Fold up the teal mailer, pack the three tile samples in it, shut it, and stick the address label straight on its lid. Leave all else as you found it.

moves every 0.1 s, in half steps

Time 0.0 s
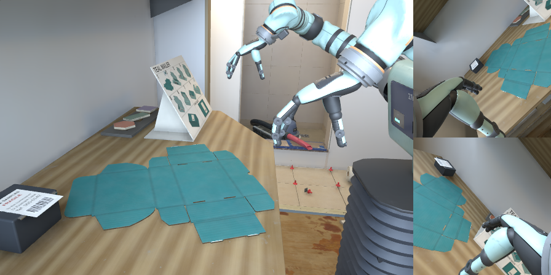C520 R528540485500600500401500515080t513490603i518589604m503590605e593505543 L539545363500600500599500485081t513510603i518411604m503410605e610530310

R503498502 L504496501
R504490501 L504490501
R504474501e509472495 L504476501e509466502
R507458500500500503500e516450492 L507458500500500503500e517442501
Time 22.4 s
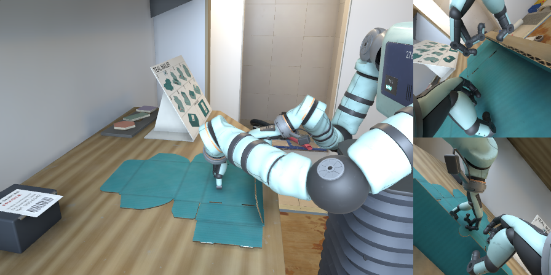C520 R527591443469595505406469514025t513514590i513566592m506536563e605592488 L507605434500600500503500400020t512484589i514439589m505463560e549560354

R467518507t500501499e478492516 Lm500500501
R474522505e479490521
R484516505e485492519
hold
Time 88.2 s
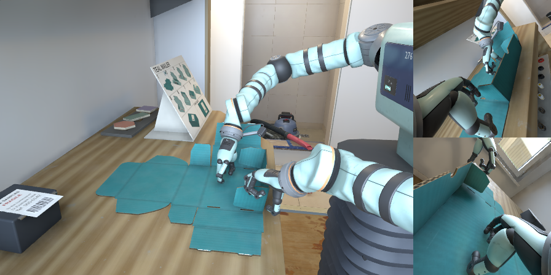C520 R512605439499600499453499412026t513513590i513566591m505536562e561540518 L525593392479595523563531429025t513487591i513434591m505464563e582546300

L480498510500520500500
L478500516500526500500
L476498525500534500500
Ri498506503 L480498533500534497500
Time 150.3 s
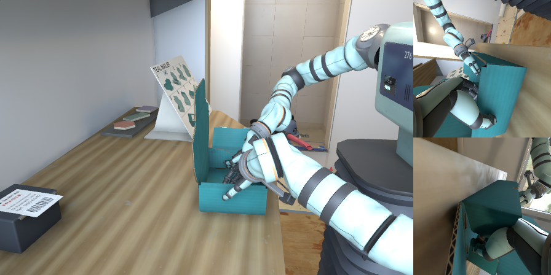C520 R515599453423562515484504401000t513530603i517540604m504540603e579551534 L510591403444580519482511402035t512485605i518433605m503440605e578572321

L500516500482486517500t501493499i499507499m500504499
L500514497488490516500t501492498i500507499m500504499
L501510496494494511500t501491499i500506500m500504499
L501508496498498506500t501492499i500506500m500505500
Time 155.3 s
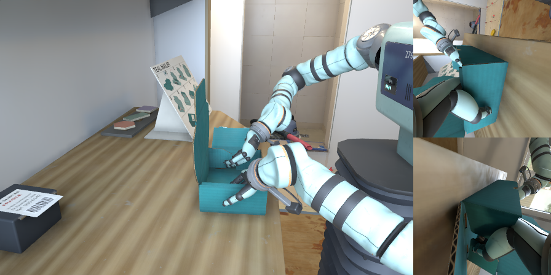C520 R515599453423562515484504401000t513530603i517539604m504540603e579550533 L510597400432573505490498400004t512470603i517453603m505454604e583575322

L497524498496496502500t502489496i500503499m499505499
L498524496496496502500t502490497i500502499
L497526498496496502500t503491498m500505499
L497526498498498503500i500502499
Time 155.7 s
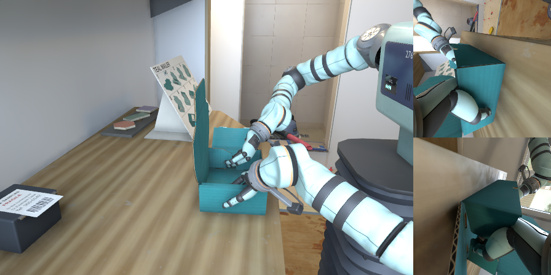C520 R515599453423562515484504401000t513530603i517539604m504540603e579550533 L510599400432573501493496400005t511471603i517453603m504453605e584576324

L495524496i500501500
L496522495498500506500t503491497m500504498
hold
L495520496501500506500
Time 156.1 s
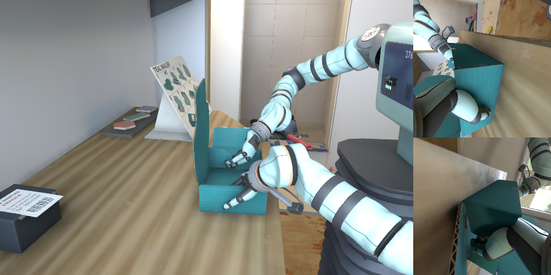C520 R515599453423562515484504401000t513530603i517539604m504540603e579550533 L510599400432574500494495400005t510471604i517453604m504453605e583576324

hold
Lt503492498
hold
Lt504487496i500504499m500505498
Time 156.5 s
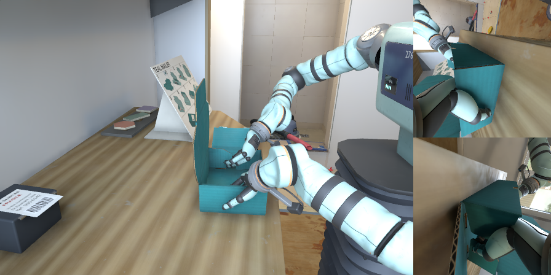C520 R515599453423563515484504401000t513530603i517539604m504540603e579550533 L510599400433574500494495400006t510471604i517453604m504454605e583576324

Rt502523490i498479487m500496497 L496518495t505478491i499510496m500508496
L496516495t506473487i499512494m501510495
Lt506473487i499513494m501511495
Lt506473487
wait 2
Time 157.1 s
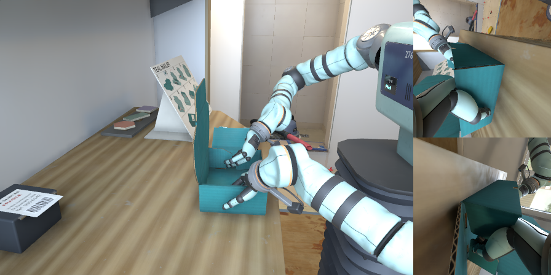C520 R515599453424563515484504401000t513529604i517539604m503539603e579550533 L510599400433574500494495400004t510470603i514454603m503454605e584576324

R501492498t501516494i499486493m501498499
R501480498t500504499i500497499m500499500
R498464499t500499500i500501500m500501500e494478508
R500452500500500503500t500499500i500502500m500501500
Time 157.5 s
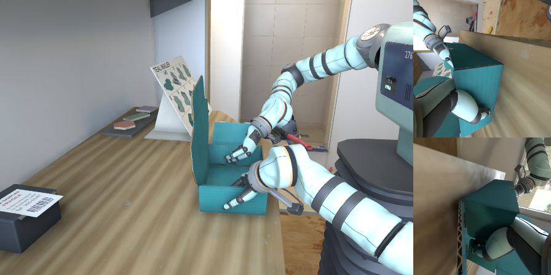C520 R515595453423562515484504401000t513527604i517540605m503540603e578548534 L510599400433574500494495400003t510470603i514454603m503454605e584576324

R501444506497498498500t499499499m500502499 L495514496
R501442516493496492500t500498500i500502500m499502500
R501444531491492483500t500494500i500511501m499511501
R503446542487488475500t500489500i500515501m500513501
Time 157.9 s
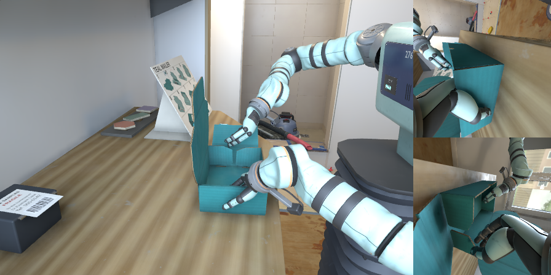C520 R516583457427567510487501401006t513525604i517544605m502544603e578534540 L510599400433574500494495400004t510470603i514454603m503454605e584576324

R505446546484486472500t500485501i500516501m500520502
R505448546484486472500t500483500i500520500m501521501
R500462536486490479500t500488500i500517500m501516501
R498476519488494486500t500495500
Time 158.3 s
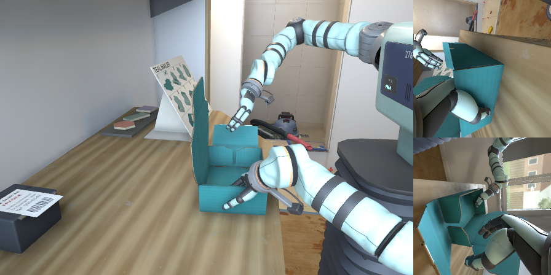C520 R517574466440580495496491400047t513507604i517567606m503568605e581509545 L510599400432574500494495400004t510470603i514454603m503454605e584576324

R505490496491492485500
R501488508494496488500t500501500
R490480525498500493500e472372425
R492480530496500492500
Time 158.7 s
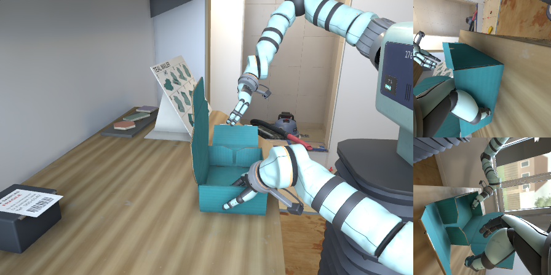C520 R517570470446584488498485401052t513507604i517571605m503571605e576485533 L510599400433574500494495400003t510470603i514454603m503454605e584576324

R500492533489496484500e491458465
R501502544484492475500e496490489
R502512550482490471500e494518505
R503520552479492471500e493530512
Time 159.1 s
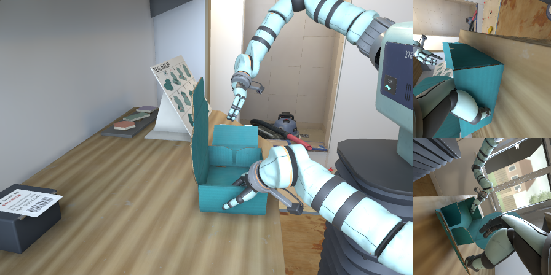C520 R518570478460589476500474403051t513507604i517571605m503571605e575482530 L510599400433574500494495400003t510470603i514454603m503454605e584576324

R503524552478494473500e494542518
R504528551481494475500e493556522
R503544545486494482500e495564524
R503564535493498490500e495576524 Le513504503
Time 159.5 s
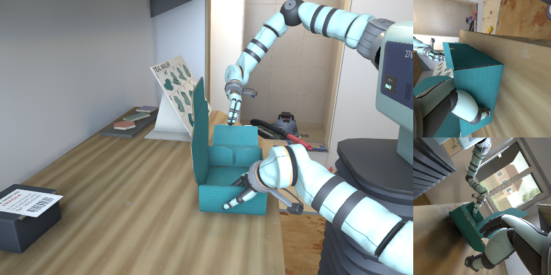C520 R519580490479590461498460408051t513507604i517571605m503571605e573493535 L510599400433574500494495400003t510470603i514454603m503454605e584576324

R501576516e497580520
R498578496500500500500e496582515
R495554474e494560505
R494524455499500502500i501500500e488530493
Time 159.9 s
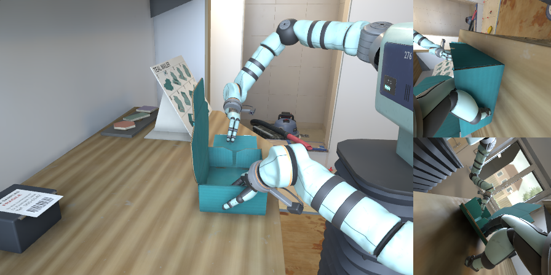C520 R519594488480590460498459409052t513507604i517572605m503571605e572510537 L510599400433574500494494400003t510471603i514454603m503454605e584577324

R494496445493500502500
R494478445486498502500
R493474450478496503500
R491476453471496505500
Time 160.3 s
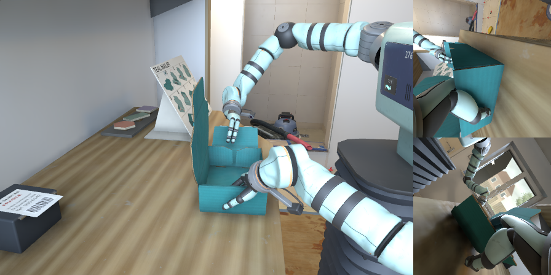C520 R518591478480585451500450413052t513507604i518572605m503571605e570512536 L510599400433574500494495400003t510470603i514454603m503454605e584577324

R493480454467494507500
R491486455467494510500
R493488454473494512500
R492486451481496515500
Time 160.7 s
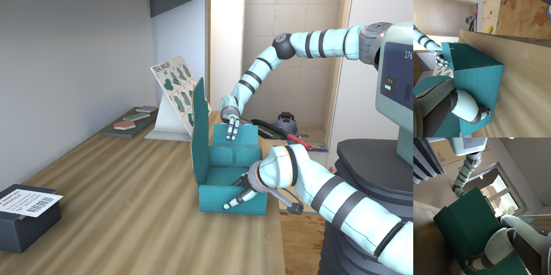C520 R516587467478570432508432427052t513507604i518572605m503571605e568522534 L510599400433574500494495400003t510470603i514454603m503454605e584577324

R492486448495500516500
R495488448509504515500e490482490
R496490449521508511500e490470493
R497498452530510510500t499503500
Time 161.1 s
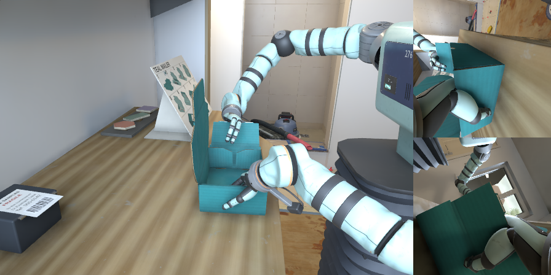C520 R514584456468572438514439422053t514506604i518572605m503571605e566519532 L510599400432574499495494400003t510471603i514455603m503454605e584576324

R499506462533512510500t498503500
R501510473531512509500
R502508484521508506500
R502506491509504505500t500501501
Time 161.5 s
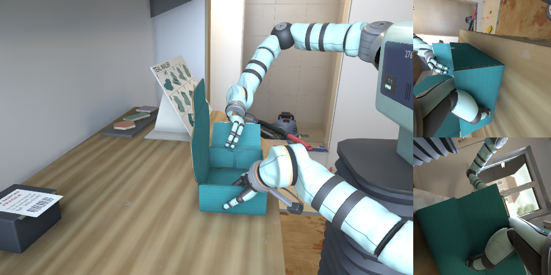C520 R514585453461580454511455412051t512507604i518572605m503571605e565513531 L510599400432574500495494400003t510471603i514455603m503454605e584576324

hold
R502508494
R502506494
R501494496t501501500
R501476498
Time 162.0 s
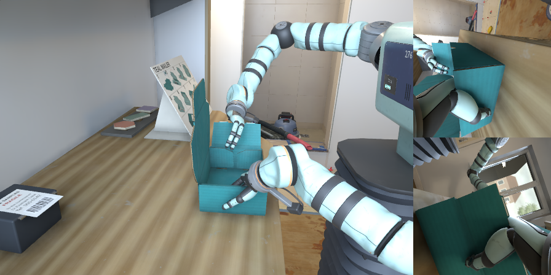C520 R514585453461581455511456411051t512507605i518572605m503571605e566512531 L510599400433574500494495400003t510471603i514455603m503454605e584576324

R502460501
R499452504
R500448507
R501444511
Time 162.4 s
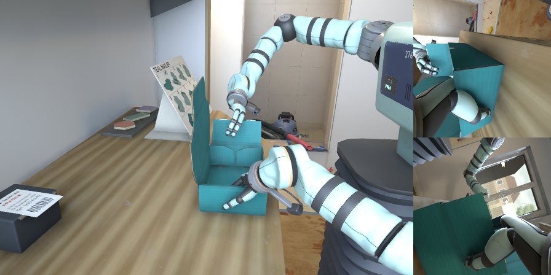C520 R515575454460580455511456411052t513507605i518572605m503571605e568505533 L510599400432574501494495400003t510470603i514454603m503454605e584576324

R504450528501502496500t500502499
R506460545503502490500
R510476566502502484500e525450507
R513490585505504481500t499500500e528458509
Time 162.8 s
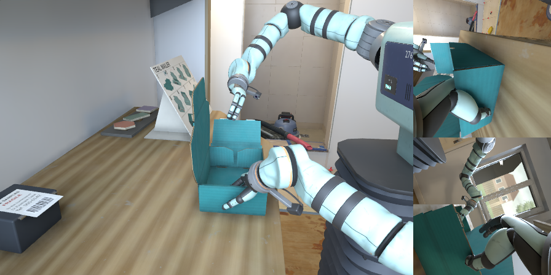C520 R516566464464583457507456410050t513508604i518572605m503571605e574494536 L510599400433574501494495400003t510471603i514455603m503454605e584576324

R513500598506504479500t499499500e534482521
R512508603505502481500e537506531
R514514604505502481500e537520534
R512518600503502482500e529524528
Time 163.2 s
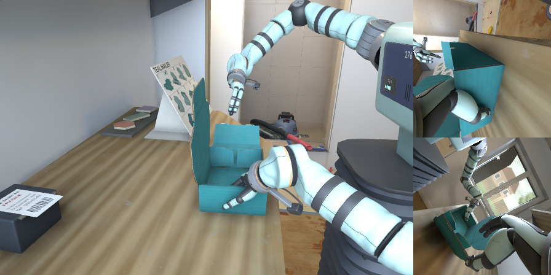C520 R519568486475588460499458409051t512508604i518572605m503571605e582494542 L510599400432574500494495400003t510471603i514455603m503454605e584576324

R507514566503500490500e516516515
R502504524e506504505
Re502502501
R500498497501500498500
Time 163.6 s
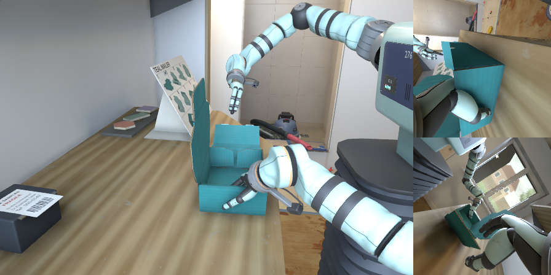C520 R521570495479590461497459409051t512507604i518572605m503571605e584496544 L510599400432574500494495400003t510471603i514455603m503454605e584576324

hold
hold
hold
R498498496
R496498495
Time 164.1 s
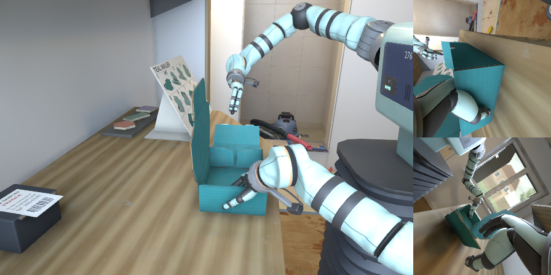C520 R521570495479590461497460409051t512507604i518572605m503571605e584496544 L510599400432574500494495400003t510471603i514455603m503454605e584577324

hold
R499498494
hold
hold
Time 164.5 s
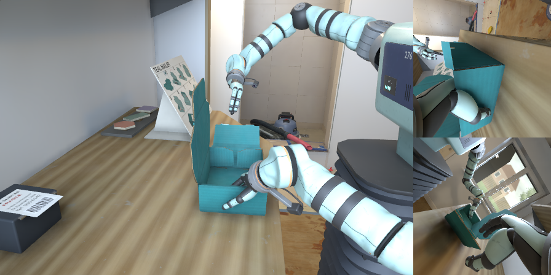C520 R520570495479590461497460409051t512507604i518572605m503571605e584496544 L510599400432574500494495400003t510471603i514455603m503454605e584577324

R499540492
R500582487
R497584480
R496566472500502500500
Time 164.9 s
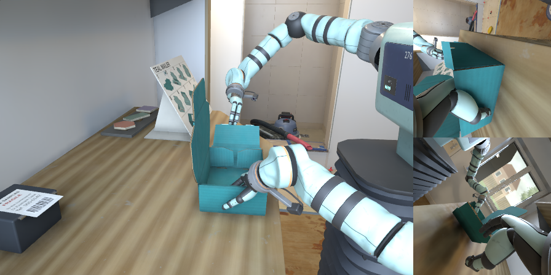C520 R520581493480590461497459409051t512507604i518572605m503571605e579505543 L510599400433574500494495400003t510471603i514455603m503454605e584577324

R496544462497502500500
R495526454496500502500
R493510447493498502500
R491500445488498503500
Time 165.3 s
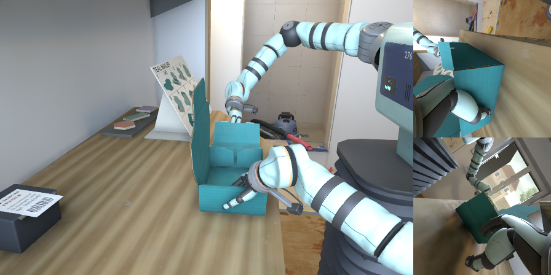C520 R519590485479588458497457410051t512507604i518572605m503571605e575512540 L510599400432574500494495400003t510471603i514455603m503454605e584577324

R490490447480498503500
R492486448474496505500
R492486451468494508500m500501500e487540487
R491488453467494510500
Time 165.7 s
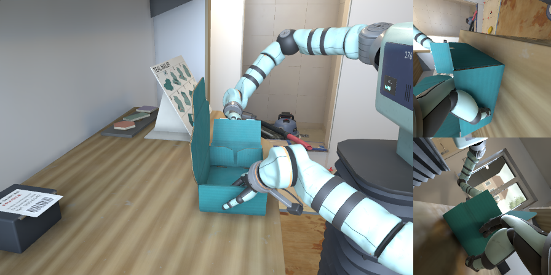C520 R518588471478577441502440420051t512507604i518572605m503571605e572519538 L510599400432574500494495400003t510471603i514455603m503454605e584577324

R490488454475494513500
R491488453482496517500
R492486448495500516500
R494486445512504514500
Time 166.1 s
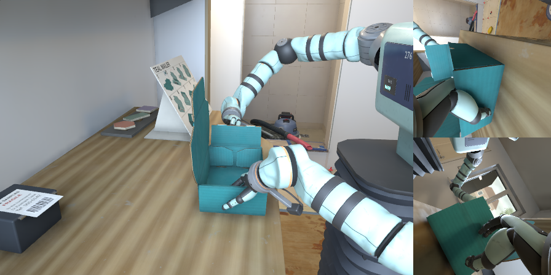C520 R516586463473566430511430430049t512507604i518567605m503572605e570526535 L510599400432574500494495400003t510471603i514455603m503454605e584576324

R495494444524508511500i500508500
R495500448531510509500i500511500
R498502463534512508500i500507500
R501504478532512507500
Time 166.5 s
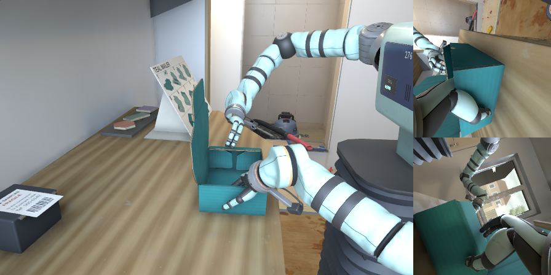C520 R515585452462576447511447416053t512507604i517574605m503572605e569520534 L510599400433574500494495400003t510471604i514455603m503455605e584577324

R500502490521508506500
Ri500499500
hold
Rt501500501i501497501
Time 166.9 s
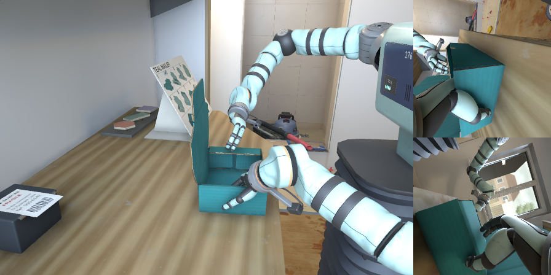C520 R515586452458579456509455411054t512507604i517576605m503572605e568518534 L510599400432574500494494400003t510471604i514455603m503455605e584577324

hold
Ri501496501
R500500497t500502500i500499500
Rt500507500i500496500m500498500
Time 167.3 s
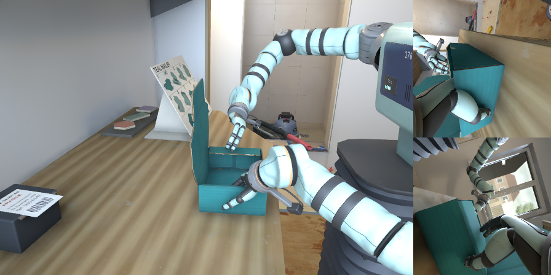C520 R515586452458579456509455411054t513506605i518575606m503572605e568519534 L510599400432574500494494400003t510471604i514455603m503455605e584577324

hold
Ri500496500
R502502494507502500500t500506500i500496500m500498500
R507506490515504504500i500496500
R510506490518506506500t501506499i500496500
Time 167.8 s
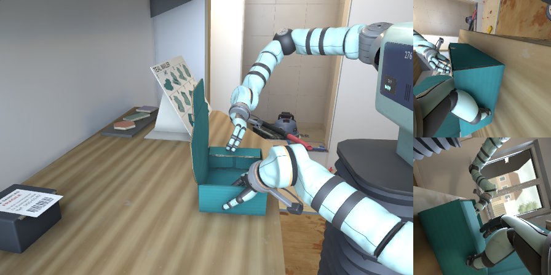C520 R515586451457581459508458409050t511509605i517574605m503570605e569518535 L510599400432574500494494400003t510471604i514455603m503455605e584577324

R510506490517506508500
R509508492517506508500
R505508494517506508500t503507500i501496500m500498500
R502506494515508507500t503508500i501495500m500497500
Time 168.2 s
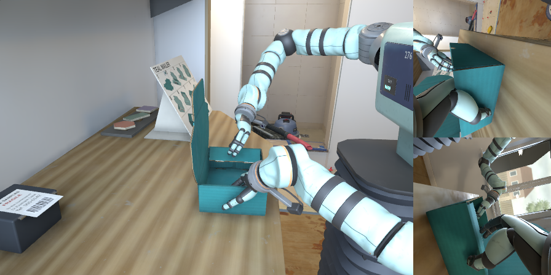C520 R517588451450582473505472404047t511510604i517571605m503569605e569519535 L510599400432574500494494400003t510471604i514455603m503455605e584577324

R499506494515508507500t503509500i500494500m500497500
R498508496515508507500t503511499i500494499m500497499
R501510496515508507500t503511499i500493500m500496500
R500510497514510508500t503512499m500496500
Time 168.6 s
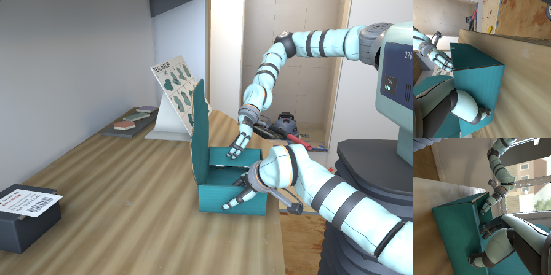C520 R516590451444582486500483401040t511514604i517567605m503565605e570521535 L510599400432574500494494400003t510471604i514455603m503455605e584577324

R498510496514510508500t503513499i500493500m500496500
R498516496518512509500t503514498i500492499m500496499
R498520496521514511500t503515497i500491498m500496499
R497518498516512512500t503516497i500491498m500496499
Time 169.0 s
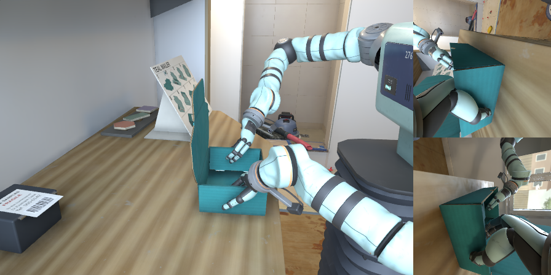C520 R516593452437578502492496400030t510518604i517562605m503560604e570527535 L510599400432574500494494400003t510471604i514455603m503455605e584577324

R497516500510506510500t504517497i500492499m500496500
R499514502505502506500t504517496i500493499m500496499
R497514500t505517495i500492499m500496499
R497512500t505518495i500492498m500496499
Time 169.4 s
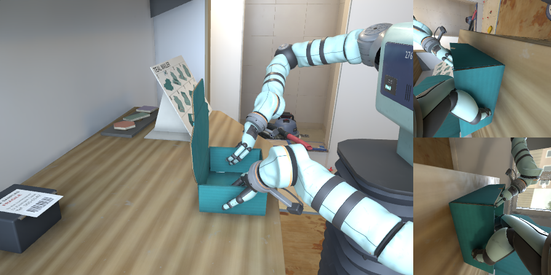C520 R516595453433574507489500401020t510523603i518557604m503555604e571531535 L510599400432574500494494400003t510471604i514455603m503455605e584577324

R498508499t505518495i500493499m500497500
R499508502t505518495i500492499m500497500
R498510506t505519494i500490498m500495499
R496512505t506520493i500487496m500493498
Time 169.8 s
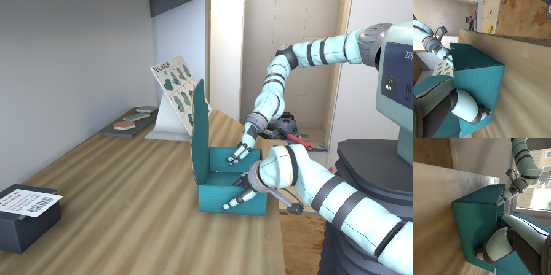C520 R516595454433574507490500401016t510527603i518557605m503555604e572532536 L510599400432574500495495400003t510471603i514455603m503455605e583577324

Rt506520493i500485496
R495512504
Rt507522492i499485495m501491497
hold
Rt507523490i500483494
